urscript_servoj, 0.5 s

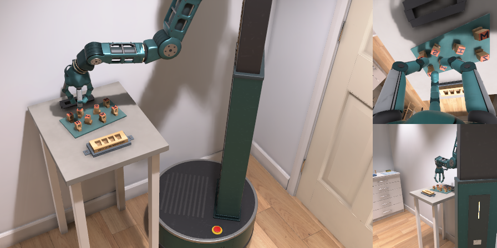R joints -27 15 84 -24 -64 -140, 504 173 889, 4 3 -100, -99 14 -4, 28, tips 0 -23 153, 19 11 152, -19 11 152. Torso joints 797. Base. Camera -36 1552 2005, 7 -76 -64, -99 -13 4
servoj([-0.4763, 0.2647, 1.4594, -0.4233, -1.1094, -2.4494])
rq_move(206)
set_thumb([0.000, -0.023, 0.153])
set_index([0.019, 0.011, 0.152])
set_middle([-0.019, 0.011, 0.152])
set_torso([0.797])
set_base([0.000, 0.000, 0.0000])

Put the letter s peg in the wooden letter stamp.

servoj([-0.4297, 0.2690, 1.4218, -0.3435, -1.0712, -2.5949])
set_index([0.019, 0.012, 0.152])
set_middle([-0.019, 0.012, 0.152])
set_base([0.000, 0.000, 0.0002])
